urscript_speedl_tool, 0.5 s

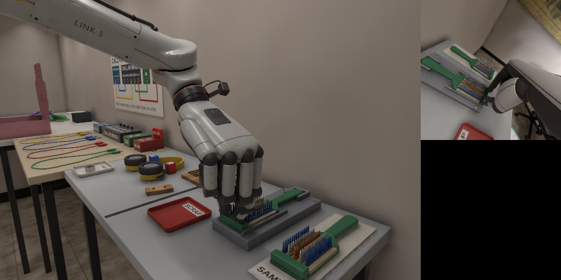R 34 223 435, 1 100 1, 63 1 -77, 4, tips 22 48 176, 22 85 177, 9 62 103, -14 57 91, -30 56 82. Camera 285, 0 22 98, 100 2 0

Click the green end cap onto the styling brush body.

speedl(in_tool([-0.087, 0.000, -0.155, 0.00, 0.00, 0.00]), a=5)
rq_move(171)
set_thumb([0.000, -0.042, 0.000])
set_index([0.000, 0.043, 0.000])
set_middle([0.000, 0.000, 0.002])
set_ring([0.000, 0.000, 0.003])
set_little([-0.001, 0.000, 0.005])
